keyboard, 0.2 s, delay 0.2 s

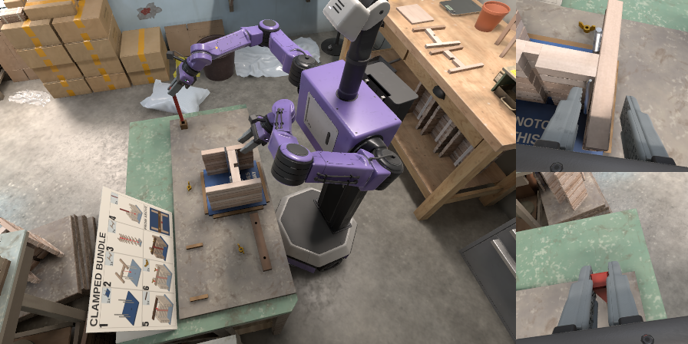R -379 803 955, -71 69 -15, -20 0 98, 16. L -75 865 707, -73 67 -15, -20 0 98, 42. Base. Camera 1042, -2 83 56, 100 2 0

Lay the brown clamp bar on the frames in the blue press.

R> d9 r12 s13 x16 L> d5 r8 s2
